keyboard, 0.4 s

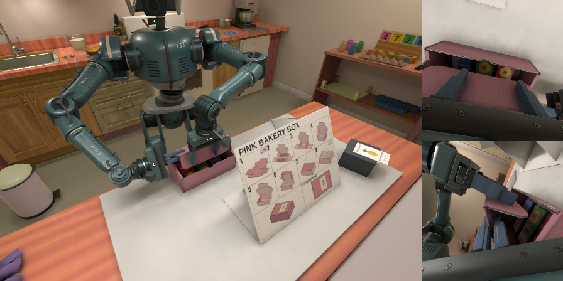R -110 478 540, 86 1 51, 27 84 -47, 6. L -31 490 536, -7 99 10, -85 0 -53, 85. Base. Camera 1426, -1 61 79, 100 1 0

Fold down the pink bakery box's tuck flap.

R> d6 f23 s9 i11 j6 x2 L> d6 f13 s9
